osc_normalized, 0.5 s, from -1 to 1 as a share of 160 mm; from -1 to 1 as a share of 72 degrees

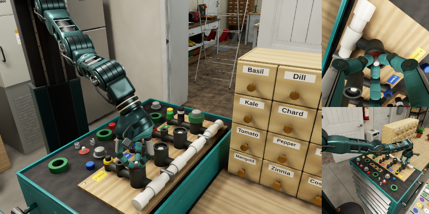R 724 -43 74, -4 -1 -100, -95 -30 4, 11, tips 0 -13 152, 13 8 153, -11 6 153. Base. Camera 1226 -330 504, -73 54 -42, 61 79 -4

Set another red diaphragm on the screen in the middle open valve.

[-0.298, -0.058, 0.230, 0.003, -0.009, 0.008, 0.64, 0.000, -0.047, 0.000, 0.032, 0.018, 0.000, -0.047, 0.029, 0.000, 0.000, 0.000, 0.000]
